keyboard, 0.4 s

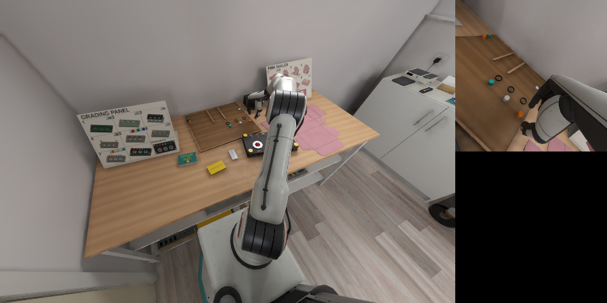R 173 651 849, 0 100 -2, -59 2 81, 23, tips 21 35 176, 21 97 178, 9 62 105, -14 57 94, -31 56 85. Base. Camera 732, 0 78 63, 100 0 0

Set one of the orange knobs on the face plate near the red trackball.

> a3 f13 w4 e1
